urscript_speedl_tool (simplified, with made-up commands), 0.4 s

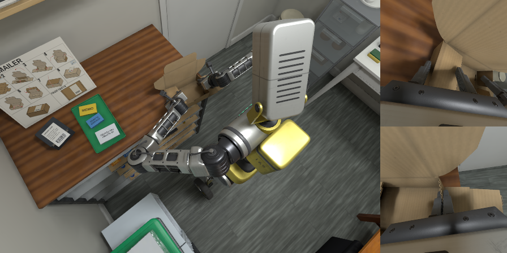R 107 1021 667, -46 76 46, 71 0 70, 2. L -45 993 536, -18 74 65, 75 -32 58, 61. Base. Camera 1921, 4 94 35, 100 -5 0

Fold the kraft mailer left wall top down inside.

right: speedl(in_tool([0.000, 0.000, 0.000, 0.00, 0.00, 0.00]), a=5)
right: rq_move(255)
left: speedl(in_tool([-0.024, -0.045, 0.030, 0.55, 0.08, 0.41]), a=5)
left: rq_move(188)
set_base([0.000, 0.000, 0.000])
